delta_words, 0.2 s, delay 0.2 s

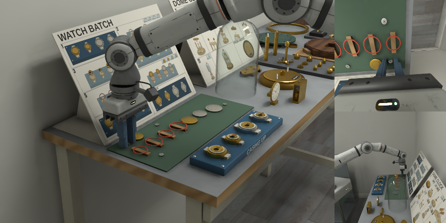R -102 548 1037, 1 100 -1, -58 0 -81, 20. Camera 565, 0 41 91, 100 1 0

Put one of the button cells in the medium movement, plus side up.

R right 0 tipaway 0 close 8
